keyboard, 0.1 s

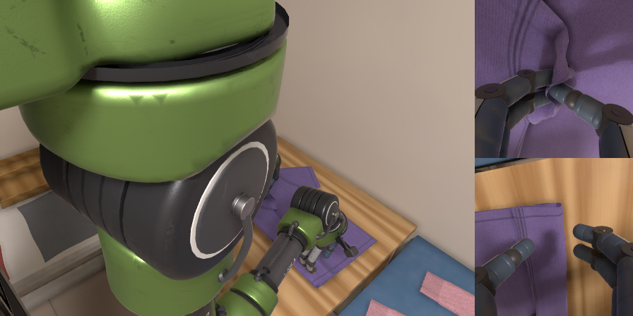R 232 733 531, 0 100 0, -81 0 -59, 40, tips 0 -29 145, 12 28 147, -12 28 147. L 123 786 813, 5 100 5, 70 -7 71, 0, tips 0 4 140, 12 -6 143, -12 -7 144. Base. Camera 819, 3 63 78, 100 -5 0

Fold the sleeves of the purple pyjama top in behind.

L> a3 r2 s2
